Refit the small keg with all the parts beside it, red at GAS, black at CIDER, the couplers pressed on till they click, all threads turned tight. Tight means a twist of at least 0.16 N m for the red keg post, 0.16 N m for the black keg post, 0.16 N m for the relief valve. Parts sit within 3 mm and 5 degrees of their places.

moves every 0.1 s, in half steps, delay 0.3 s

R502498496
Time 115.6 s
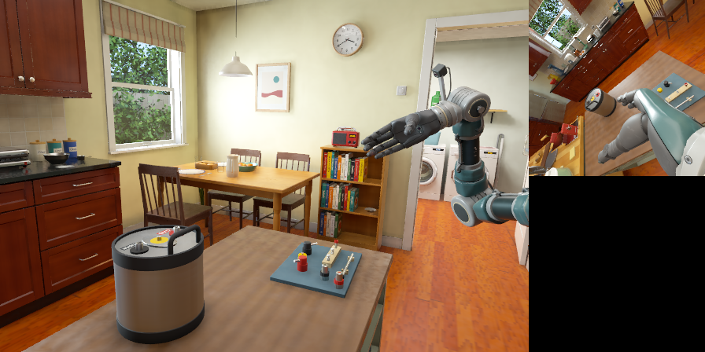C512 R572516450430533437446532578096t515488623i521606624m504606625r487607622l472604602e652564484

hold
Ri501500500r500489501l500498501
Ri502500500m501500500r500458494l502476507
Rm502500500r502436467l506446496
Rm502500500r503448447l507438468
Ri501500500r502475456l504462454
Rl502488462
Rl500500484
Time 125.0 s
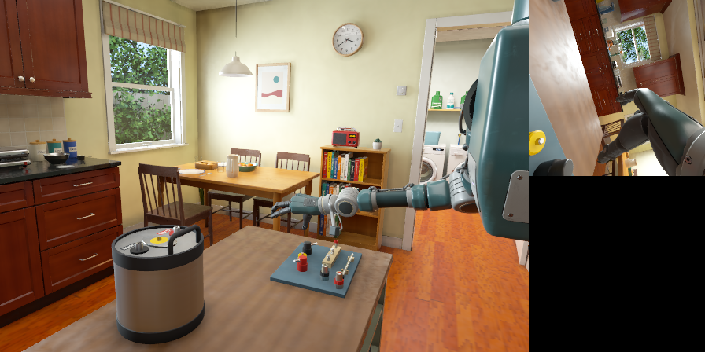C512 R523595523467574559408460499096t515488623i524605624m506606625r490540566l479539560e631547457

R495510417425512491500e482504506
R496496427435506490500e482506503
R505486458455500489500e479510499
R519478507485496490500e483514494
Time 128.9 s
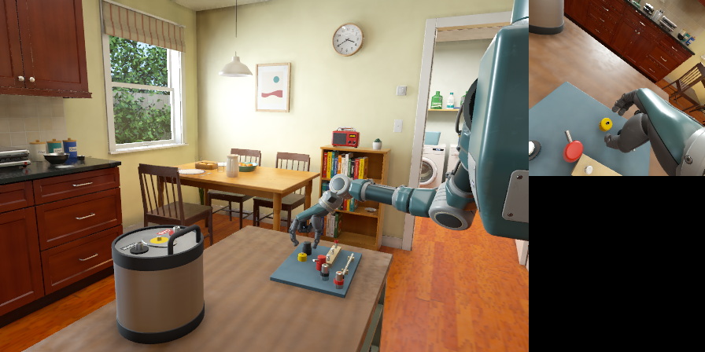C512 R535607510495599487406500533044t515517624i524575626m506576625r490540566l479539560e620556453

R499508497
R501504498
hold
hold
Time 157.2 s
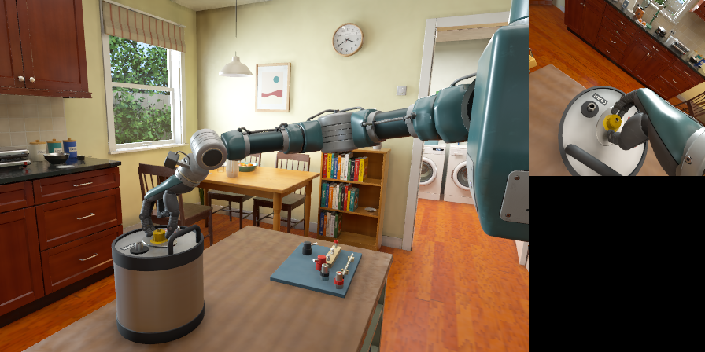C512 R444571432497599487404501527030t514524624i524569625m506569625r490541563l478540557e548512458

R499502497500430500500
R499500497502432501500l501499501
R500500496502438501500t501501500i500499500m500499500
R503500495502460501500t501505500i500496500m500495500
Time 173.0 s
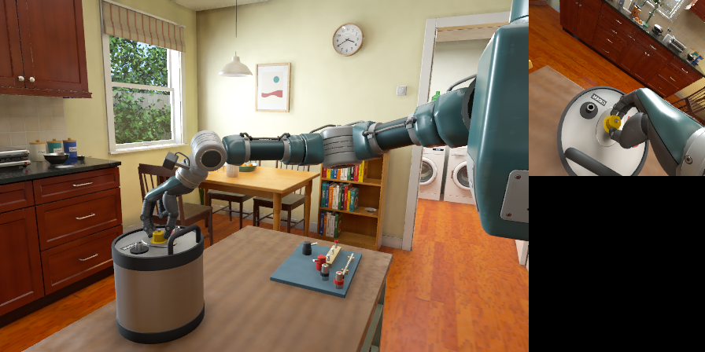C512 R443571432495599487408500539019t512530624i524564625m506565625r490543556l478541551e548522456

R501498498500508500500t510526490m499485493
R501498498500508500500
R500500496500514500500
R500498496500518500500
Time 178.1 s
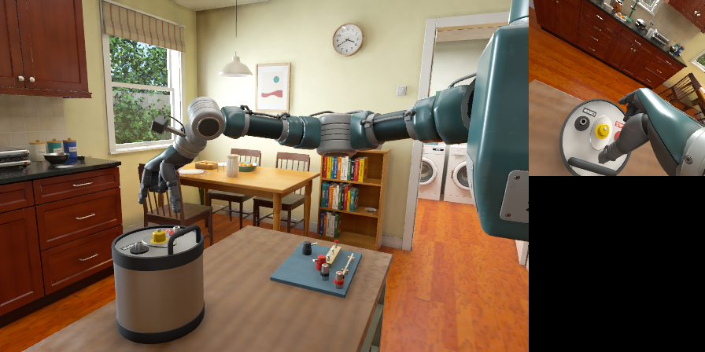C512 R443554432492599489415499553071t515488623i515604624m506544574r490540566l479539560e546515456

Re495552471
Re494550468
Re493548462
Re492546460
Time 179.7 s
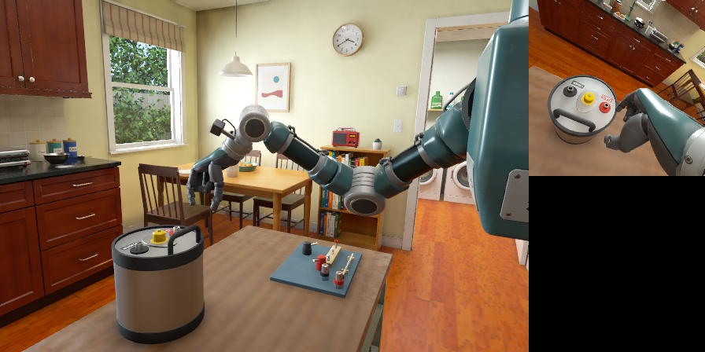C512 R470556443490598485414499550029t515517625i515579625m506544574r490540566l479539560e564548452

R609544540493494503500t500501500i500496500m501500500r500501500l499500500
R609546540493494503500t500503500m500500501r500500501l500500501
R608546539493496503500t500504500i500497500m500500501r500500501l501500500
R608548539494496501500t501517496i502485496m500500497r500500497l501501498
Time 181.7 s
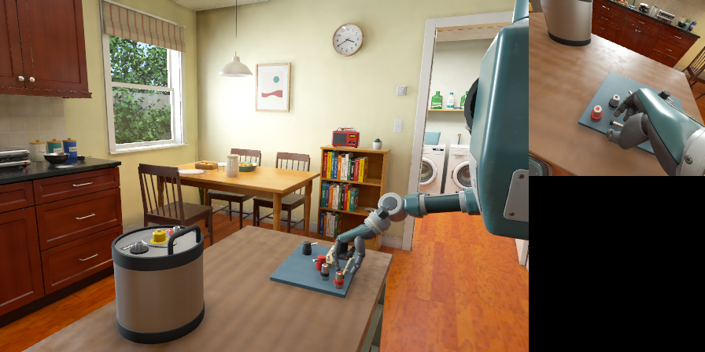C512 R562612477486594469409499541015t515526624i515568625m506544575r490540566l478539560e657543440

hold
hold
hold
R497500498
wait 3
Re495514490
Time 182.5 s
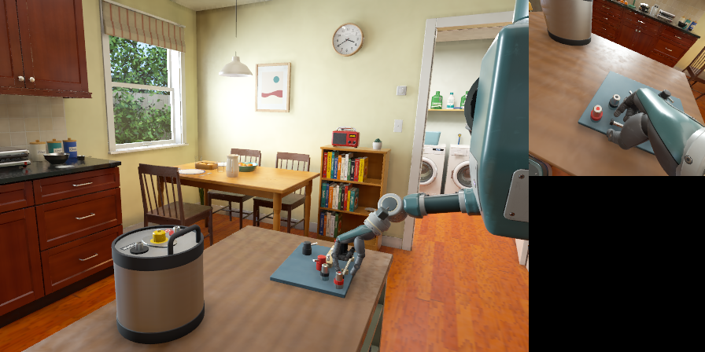C512 R562612477486594469409499541015t515526624i515568625m506544575r490540566l478539560e656543440

Re487542468
Re478562451
Re471566449
Re465564450
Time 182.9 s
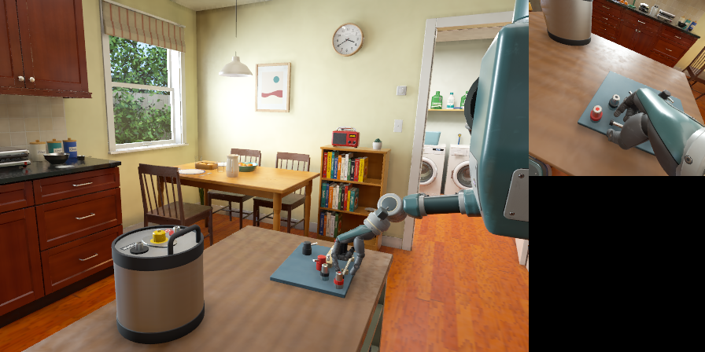C512 R562612477486594469409500541015t515526624i515568625m506544574r490540566l478539560e656545439

Re457560452
R501500498e451556453
Re446552457
Re460534473
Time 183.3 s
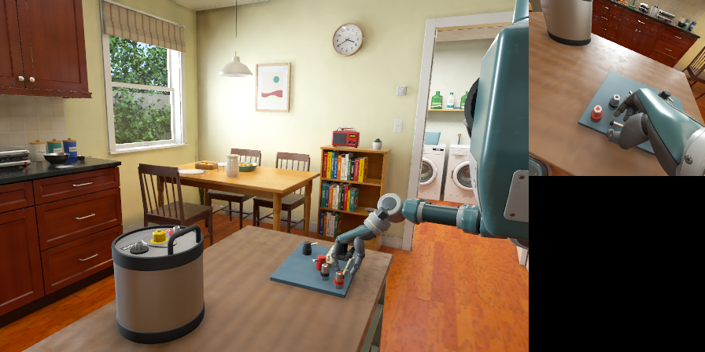C512 R561612477485594469409499541015t515526624i515568625m506544575r490540566l478539560e651558428

hold
hold
R496502500501500498500
R491504499
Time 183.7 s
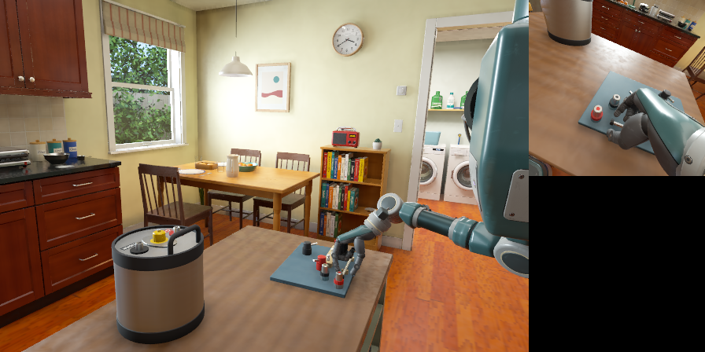C512 R561612477485594469409499541015t515526624i515568625m506544575r490540566l478539560e641569419

R489510498
R491518499t500503500i500498500
R496518500t500505500i500496500
R498514499498500499500t500505500
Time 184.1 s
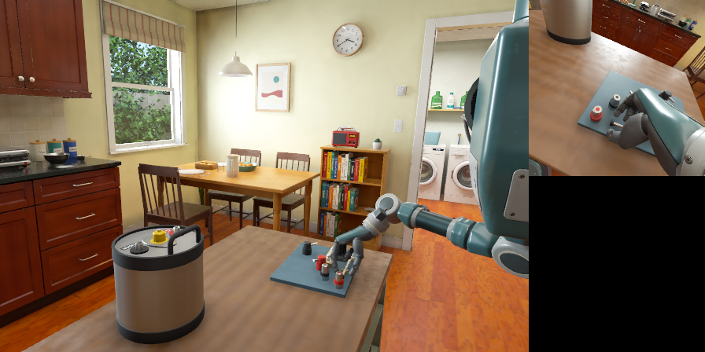C512 R560613477486594469409500541015t515526624i515568625m506544575r490540566l478539560e640569419

Rt500504500i500496500
Rt500504500i500496500
Rt500504500i500496500
Rt500504500i500496500
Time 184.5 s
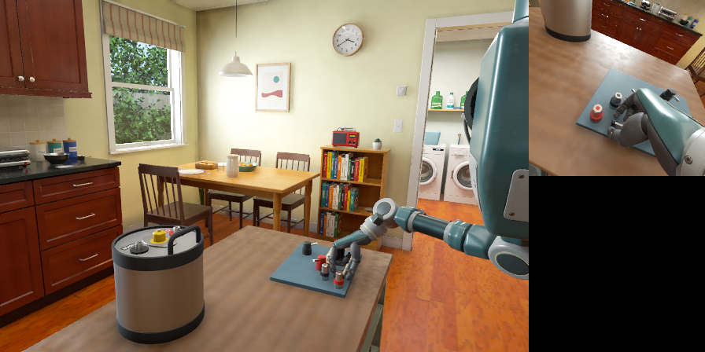C512 R559617477487594469409500541009t515530624i515564625m506544574r490540566l478539560e638570420

Rt500504500i500496500
Rt500504500i501495500
Rt500503499i500497499m500500499r500500499
R499498497t501507497i501493497m500500497r500500497l501500497
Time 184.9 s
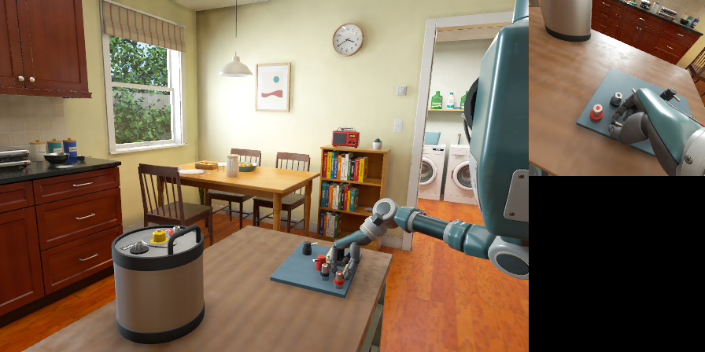C512 R559617477487594469409501541003t515534624i515560625m506544574r490540566l478539560e638570420

R499490497t501508497
R501480498t501509498i501492498m500500497r500500497
R501462498503500499500m500500497r500500497l501500497
R502446501506500499500m500500497
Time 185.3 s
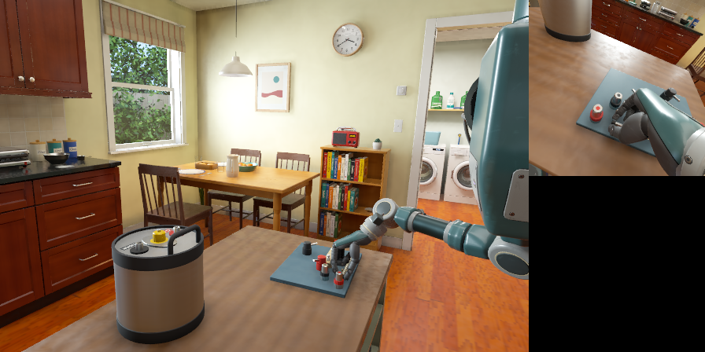C512 R559617477487594468409501541001t515535624i516559625m507544573r490540564l479539558e638570420

R503428507510500495500m500500497r500500497
R505414510516500493500m500500497r500500497l500500498
R506408513520500491500e515482526
R508414517524500489500m500500497r500501498l500501498e511482528
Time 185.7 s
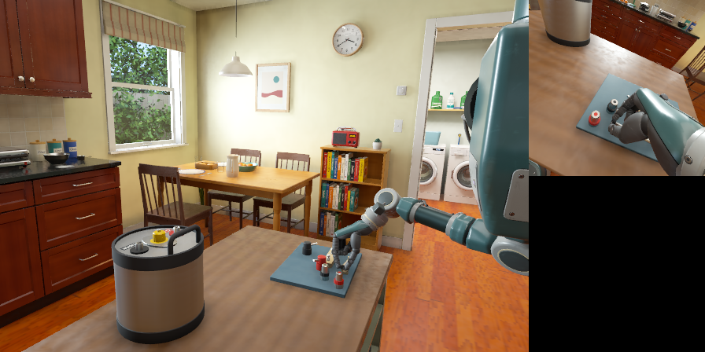C512 R560607478488595471409500541001t515535625i516559626m507544569r490540561l479539555e640568421

R506426518524500489500
R506440513520500491500
R505456508512500496500m500501498r499501499l500501499
R503470502507500497500
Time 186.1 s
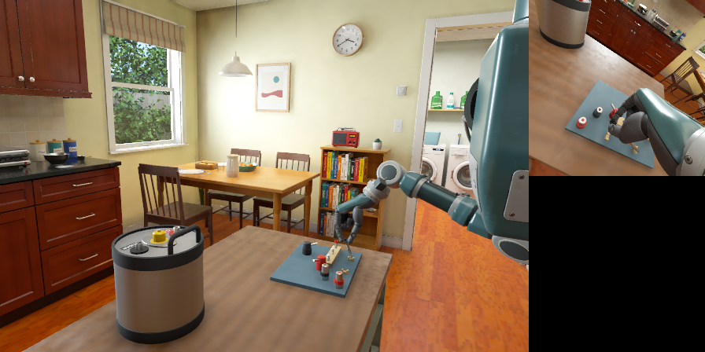C512 R562589482495599487409500541001t515535625i516559626m507544566r490540558l479540553e644564426

R500478500
R498482499r500501499
R499486497
R499488497
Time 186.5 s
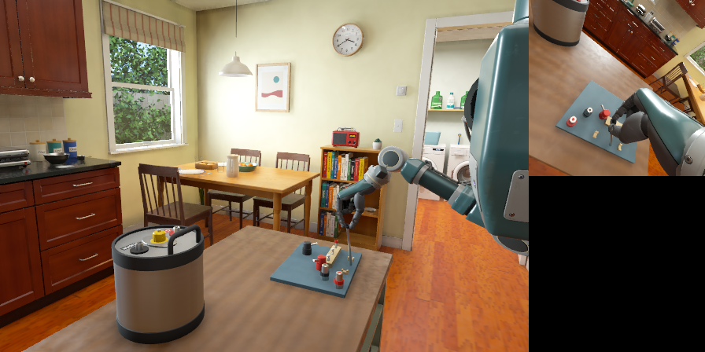C512 R563580484498600495409500541001t515536625i516559626m507545564r490541557l479541552e645561430

R499488497
R499488497
R499490497
R499490497
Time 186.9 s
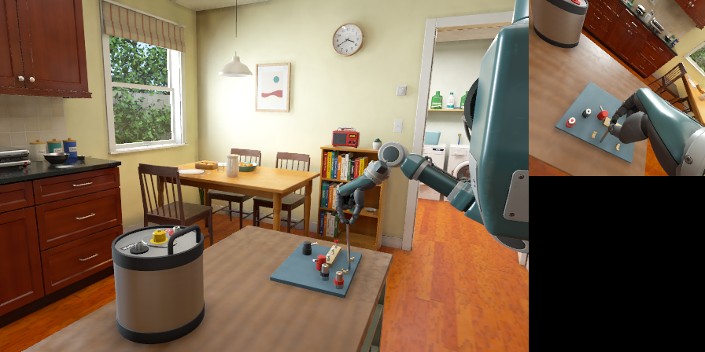C512 R563577485498600495409500541001t515536625i516559626m507545564r490542557l478541552e645560432

R499490497
R499490497
R501490498
R501492498
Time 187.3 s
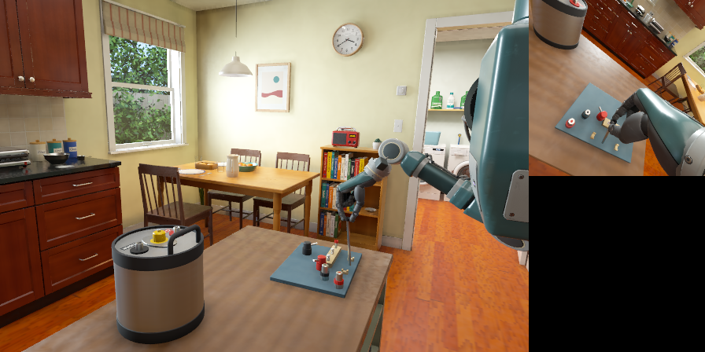C512 R562575485498600495409500541001t515536625i516559626m507545564r490542557l478541552e645559433

hold
hold
hold
R499496497
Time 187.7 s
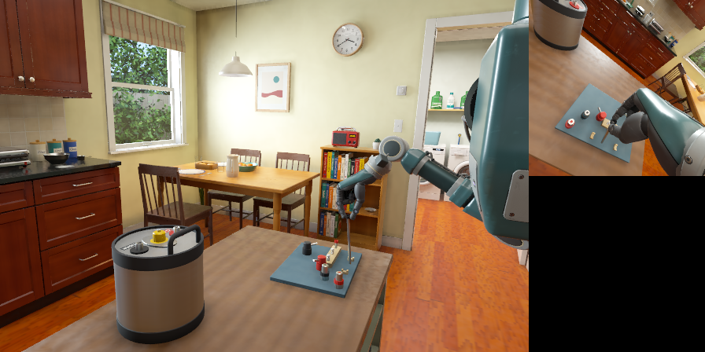C512 R563574485498600495409500541001t515536625i516559626m507545564r490542557l478541552e645559434

R498492496t500507498i501493498
R494484494m500499501
R489478491r500500501
R480466487t501507498l500500501
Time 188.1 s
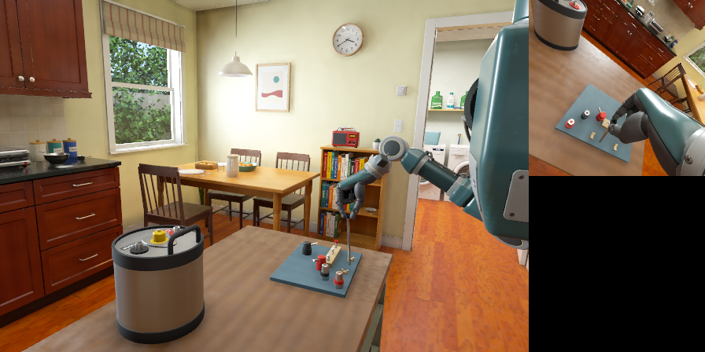C512 R562573485498600495409500541001t515536625i516559626m507545564r490542557l478541552e645559434

R468454483497500501500i501494498
R456444475496502502500
R445438468496504502500m500500501
R432434462495504504500t501506498
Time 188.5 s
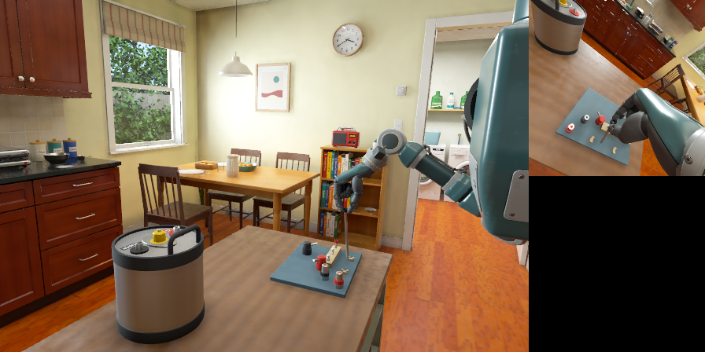C512 R559567483498600495409500541001t515536625i516559626m507544565r490542558l478541552e644558437

R422430459493504503500
R415430454492504505500e430464567
R410432451492504505500e419466562
R408436447491506506500e410466554
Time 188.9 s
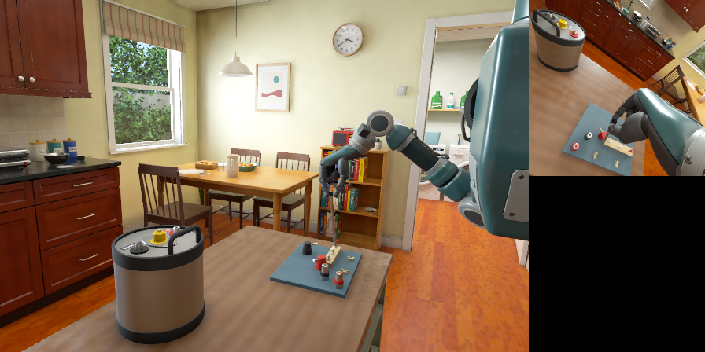C512 R546554476496600492410500544001t515536625i516559626m507544566r490542558l478541553e636553449

R406438446491506506500e398472543
R405440448491506506500e383480529
R402442446491506506500e378480518
R401444443490506508500e390466514
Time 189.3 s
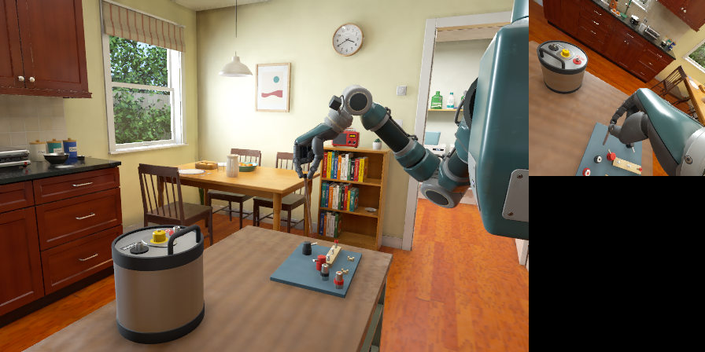C512 R526540466493599486412500547001t515535624i516559626m507544566r490542558l478541553e618544463

R403444444490506508500e392466503
R403448444491506506500e397458499
R400452445491506506500e400460490
R400456445493506507500e400470475
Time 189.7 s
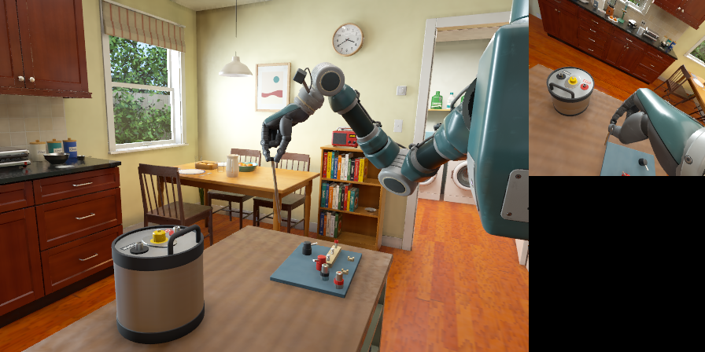C512 R504528454488597480414500551001t515535624i516559626m507544566r490542558l478541553e592538468

R398460444491506506500e400478464
R397464443491506506500e405472460
R397470443493506507500e413470455
R398478444494506506500
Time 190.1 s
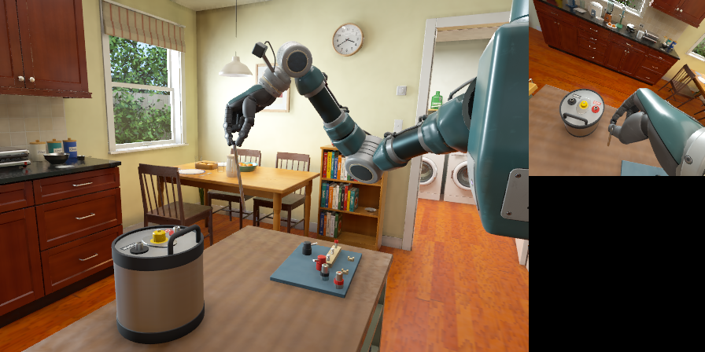C512 R482518443483595475417500555001t515535624i516559626m507544566r490542558l478541553e569530465

R401486443494506506500
R404500445494504506500
R410514451495504504500
R422526459
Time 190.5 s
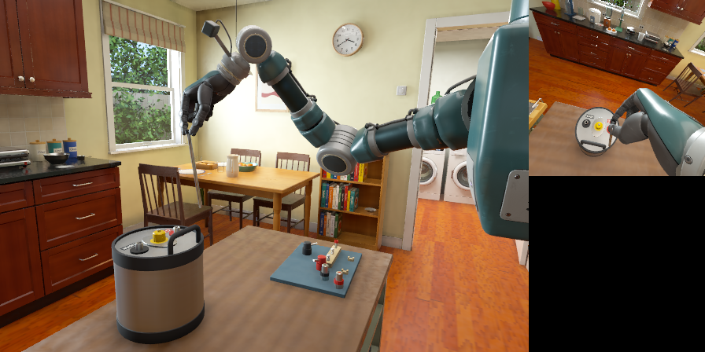C512 R459512431479593470419501559001t515535624i516559626m507544566r490542558l478541553e548523455

R435534464498502503500
R451538472
R466542479498502503500
R478536486
